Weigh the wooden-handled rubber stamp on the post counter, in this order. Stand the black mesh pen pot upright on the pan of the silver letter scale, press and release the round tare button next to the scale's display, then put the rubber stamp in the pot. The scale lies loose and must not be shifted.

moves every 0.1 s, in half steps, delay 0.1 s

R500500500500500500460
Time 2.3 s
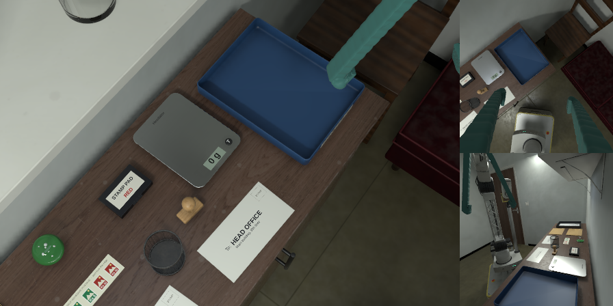C568 R574701371500600500599500513190e596652257

R488506492502498502460
R470516481505494503460
R447528467509488504460
R429540458511484506460
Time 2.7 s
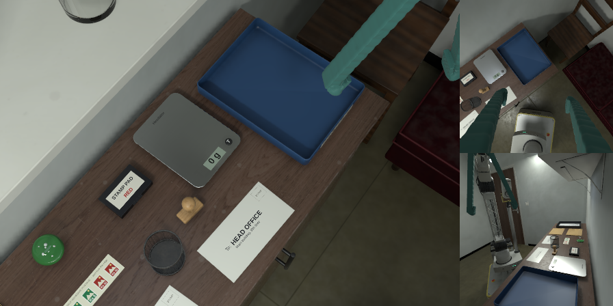C568 R567704367499600503598501518173e596650249

R417544448514480508460
R415548447514480510460
R415548447514480512460
R415548447514480512460
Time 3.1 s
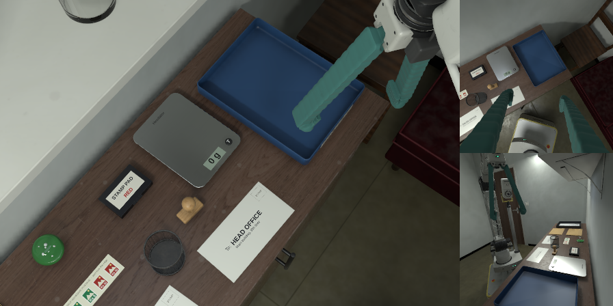C568 R550715356493599511595503532137e597645228

R412546445514480512500
R413548447514480512500
R413548447513480514500
R413548447513480514500
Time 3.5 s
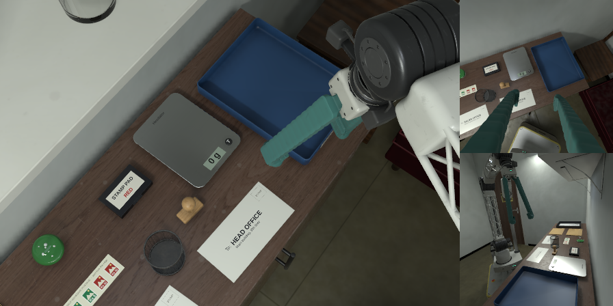C568 R531725345486597520589504545106e602643210

R415548447512478512500
R415548447512478512500
R413548447512478512500
R413546447512480512500
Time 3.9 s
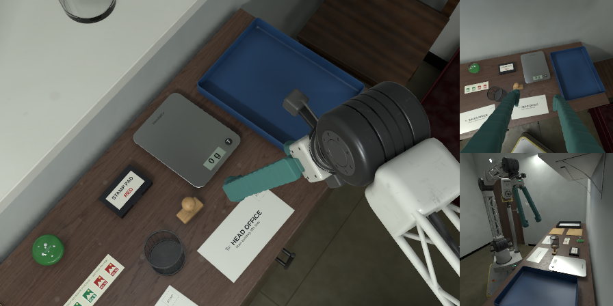C568 R513735334477594527581503559106e608643199

R413548447510480512500
R415550447510478512500
R415552447510478512500
R415552449512478512500
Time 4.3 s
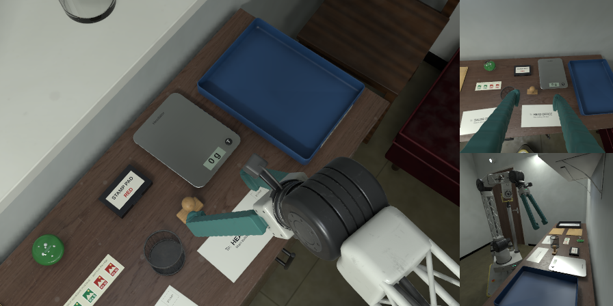C568 R494746323467589531572502570106e614643194

R416554451512480510500
R418558452510480510500
R421566456506484509500
R426572463501490508500
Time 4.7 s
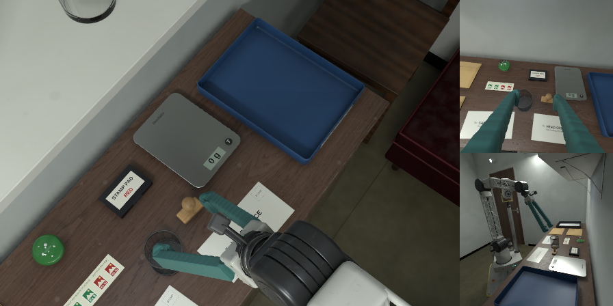C568 R479757314460585534563499578106e616643193

R440570475499494504500
R463558487
R481536495
R494516499
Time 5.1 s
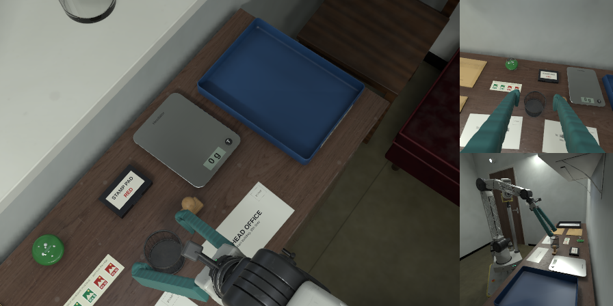C568 R468771310457584533561499579106e610643199

hold
hold
R498502500
R496514503
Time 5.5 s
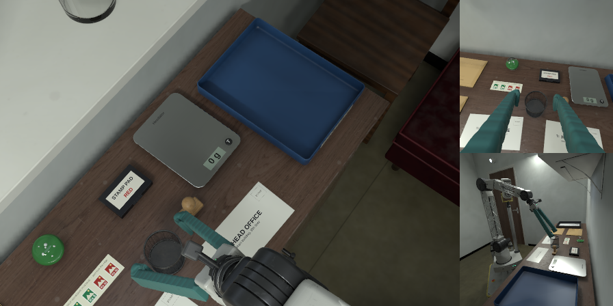C568 R468771309457584533560500580106e610643199

R493528507
R491542508
R491550508500500500468
R495542505
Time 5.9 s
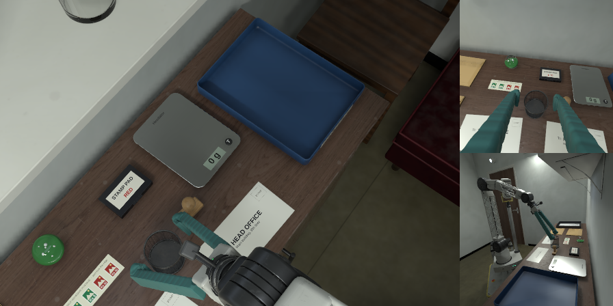C568 R467778311457584533560500580106e607643201

R500528500
R502512500
R500504500
hold
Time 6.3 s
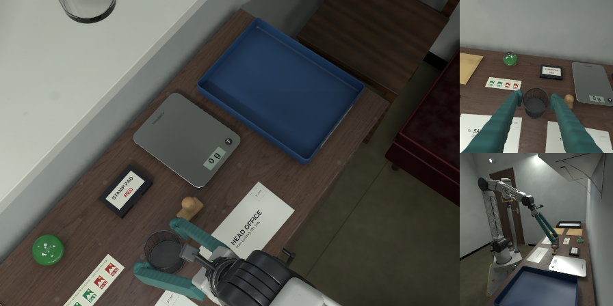C568 R466783311457584533560500580080e604643204

hold
hold
R500478500
R500452502
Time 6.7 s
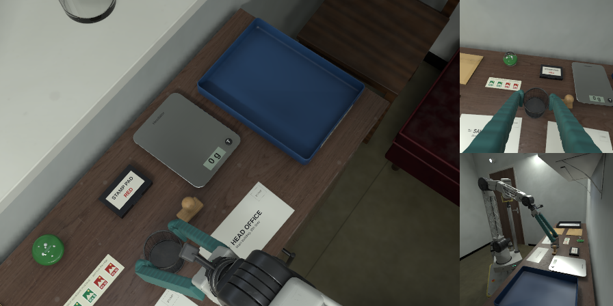C568 R466783311457584533560500580079e604643204

R501422506
R501408516
R504414542
R503434571
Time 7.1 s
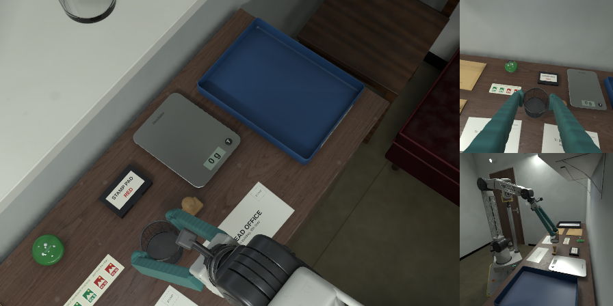C568 R466766314457584532560500580079e607643201

R505464593
R507484602
R508498606
R508498606
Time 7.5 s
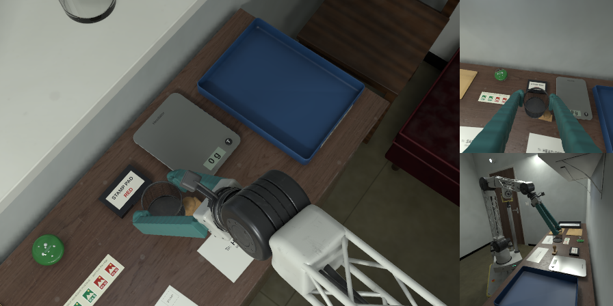C568 R467759333456585531560502580079e601643208

R508500608
R508502608
R508502606
R507504604
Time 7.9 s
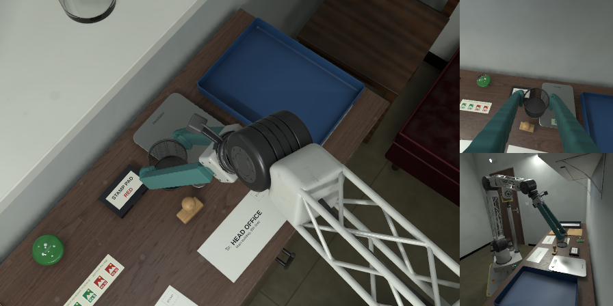C568 R469759356456585531560501580079e592645221

R507514604
R507526602
R506546588
R505560570
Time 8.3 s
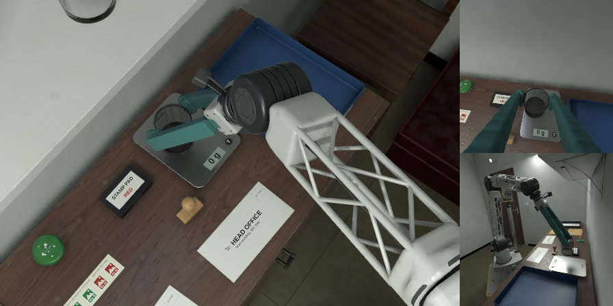C568 R471765380457585531560501580079e583649240

R504560544
R501548518
R500526502
hold
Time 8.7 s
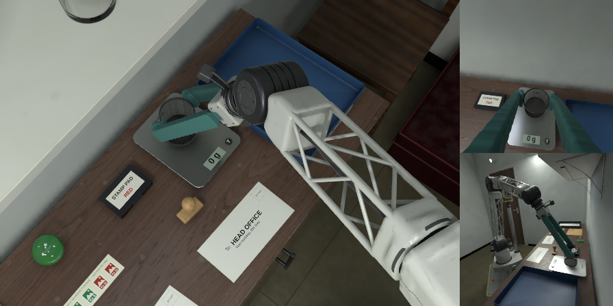C568 R471776386456584533560500580079e580650246

hold
hold
R502506500
R502512500
